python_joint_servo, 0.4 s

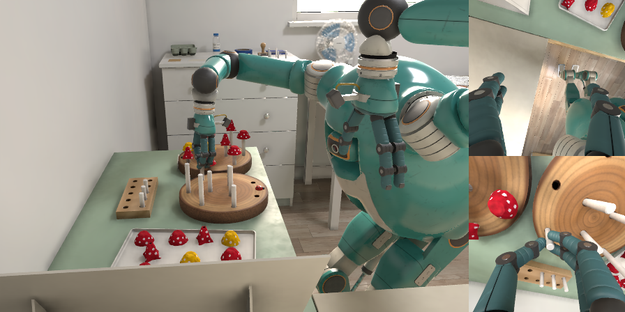R joints 108 73 -69 117 92 -86 -35, 490 -177 85, 10 4 -99, -24 97 2, 1, tips 0 -9 145, 12 9 146, -12 10 146. L joints 75 134 -16 130 -42 92 -51, 296 325 263, 0 0 -100, 0 -100 0, 126, tips 0 75 145, 12 -74 147, -12 -74 147. Torso joints 347. Base. Camera 677 874 528, -24 -90 -37, -96 27 -1
right.servo_j([1.887, 1.277, -1.196, 2.035, 1.601, -1.496, -0.614])
right.gripper.move(0.001)
right.move_thumb(0.000, -0.009, 0.145)
right.move_index(0.012, 0.009, 0.146)
right.move_middle(-0.012, 0.010, 0.146)
left.servo_j([1.306, 2.337, -0.275, 2.273, -0.735, 1.608, -0.883])
left.gripper.move(0.126)
left.move_thumb(0.000, 0.075, 0.145)
left.move_index(0.012, -0.074, 0.147)
left.move_middle(-0.012, -0.074, 0.147)
torso.move(0.347)
base.move(0.000, 0.000, 0.000)

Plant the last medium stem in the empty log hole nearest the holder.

right.gripper.move(0.027)
right.move_thumb(0.000, -0.023, 0.146)
right.move_index(0.012, 0.022, 0.147)
right.move_middle(-0.012, 0.022, 0.147)
